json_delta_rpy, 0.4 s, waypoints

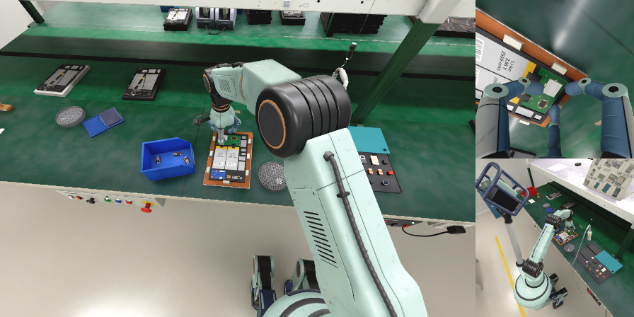R 529 313 33, 1 1 -100, 100 1 1, 38, tips 0 -27 133, 23 13 133, -23 13 132. Base. Head 5 58. Camera 50 216 636, 53 5 -85, 9 -100 0

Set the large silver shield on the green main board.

{"arm": {"position": {"x": 0.0, "y": 0.0, "z": 7.0}, "grip": 0.27, "thumb": {"thumb_x": 0.0, "thumb_y": 0.2, "thumb_z": -0.4}, "index": {"index_x": 0.0, "index_y": 1.0, "index_z": 0.0}, "middle": {"middle_x": 0.0, "middle_y": 1.0, "middle_z": 0.0}}, "base": {"forward": 0.0, "left": 0.1, "turn_left": 0.0}}
